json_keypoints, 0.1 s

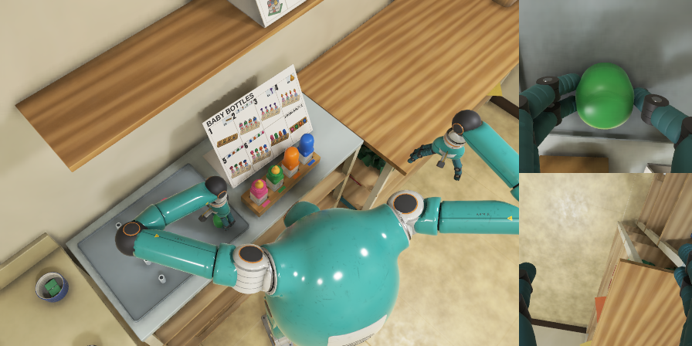R 151 -429 281, 0 0 -100, 75 66 0, 126, tips 0 -75 146, 12 74 147, -12 74 147. L 317 246 29, -1 1 -100, 91 42 -1, 45, tips 0 32 146, 12 -30 147, -12 -31 146. Base. Camera -305 346 1453, 46 -18 -87, -34 -94 2
{"right": {"points": [150.1, -428.9, 401.4, 95.7, -477.7, 281.4, 205.4, -381.1, 281.4], "thumb": [0.0, -74.9, 145.6], "index": [11.5, 73.6, 146.7], "middle": [-11.5, 73.6, 146.7]}, "left": {"points": [318.4, 244.8, 149.5, 346.8, 259.5, 29.3, 287.5, 232.2, 29.7], "thumb": [0.0, 32.0, 145.6], "index": [11.5, -30.0, 146.6], "middle": [-11.5, -30.8, 146.4]}, "base": [0.0, 0.0, 0.000]}

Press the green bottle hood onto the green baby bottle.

{"left": {"points": [318.5, 244.9, 149.3, 338.9, 255.9, 29.2, 295.5, 235.9, 29.5], "thumb": [0.0, 2.4, 134.5], "index": [11.5, -9.0, 140.1], "middle": [-11.5, -8.9, 139.9]}, "base": [-0.1, -0.2, 0.000]}
